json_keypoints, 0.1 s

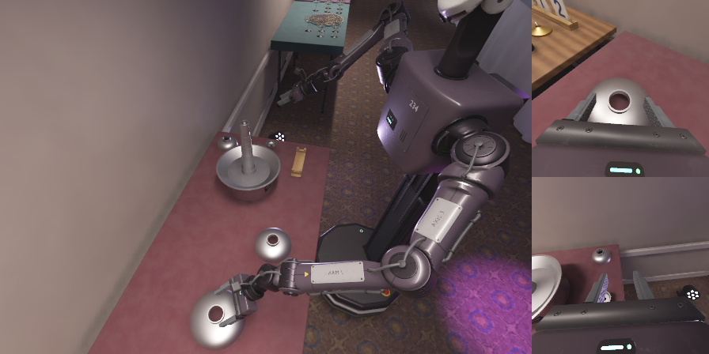R 399 -542 260, 76 -31 -58, -38 -93 0, 46. L 718 335 94, 78 13 -62, 17 -99 0, 86. Base. Camera 591 591 984, -6 -66 -75, -99 11 -2
{"right": {"points": [308.6, -504.9, 329.5, 411.7, -511.9, 260.3, 386.8, -572.5, 260.4]}, "left": {"points": [624.9, 319.3, 167.8, 726.9, 282.3, 94.0, 709.3, 387.0, 93.5]}, "base": [0.0, 0.0, 0.000]}

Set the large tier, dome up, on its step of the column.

{"right": {"points": [308.6, -505.1, 329.4, 411.8, -512.1, 260.2, 386.9, -572.7, 260.3]}, "left": {"points": [625.0, 318.4, 168.4, 727.0, 282.0, 94.2, 708.8, 386.6, 93.9]}, "base": [0.0, 0.2, 0.000]}
